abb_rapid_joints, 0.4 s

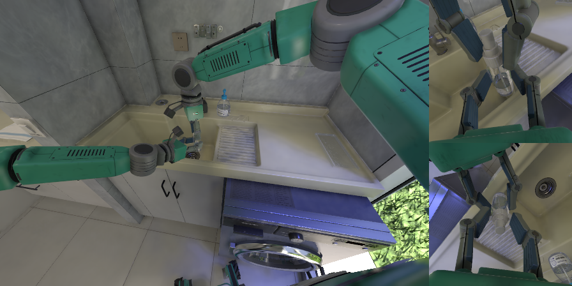R joints 116 7 55 78 -56 -68 -40, 562 -57 1072, 0 -1 -100, 99 10 0, 33. L joints 85 26 71 105 -4 26 93, 558 -53 1030, 55 -76 -34, -81 -58 0, 31. Torso joints 411. Base. Camera 126 -20 1420, 71 -18 -68, -25 -97 0
T_ROB_R: MoveAbsJ [115.6,6.7,54.7,77.7,-56.2,-67.8,-39.7], vmax, fine, tool0;
T_ROB_R: g_MoveTo 33.5;
T_ROB_L: MoveAbsJ [85.4,25.5,70.7,105.0,-4.0,26.0,93.3], vmax, fine, tool0;
T_ROB_L: g_MoveTo 30.6;
Set_torso [411.0];
Set_base [0.0,0.0,0.0];

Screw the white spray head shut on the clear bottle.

T_ROB_R: MoveAbsJ [112.1,9.0,60.5,77.8,-62.0,-71.3,-84.8], vmax, fine, tool0;
T_ROB_L: g_MoveTo 0.0;
Set_base [0.1,0.2,0.0];
